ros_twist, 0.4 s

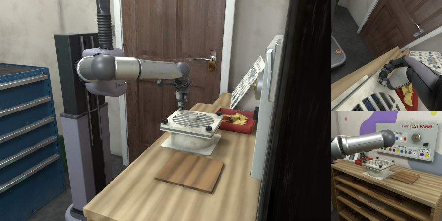R 431 -23 109, 0 -1 -100, -20 98 -1, 14, tips 12 26 104, 20 52 105, 6 53 105, -8 37 47. Base. Camera 777 -1035 463, -36 87 -33, 92 38 0

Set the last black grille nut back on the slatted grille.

twist: {linear: {x: -0.001, y: 0.002, z: 0.002}, angular: {x: -0.01, y: 0.00, z: -1.65}}
gripper: {position: 0.000}
thumb: {thumb_x: 0.000, thumb_y: 0.000, thumb_z: 0.000}
index: {index_x: 0.000, index_y: 0.000, index_z: 0.000}
middle: {middle_x: 0.000, middle_y: 0.000, middle_z: 0.000}
ring: {ring_x: 0.000, ring_y: 0.000, ring_z: 0.000}
cmd_vel: {linear: {x: 0.000, y: 0.000}, angular: {z: 0.000}}
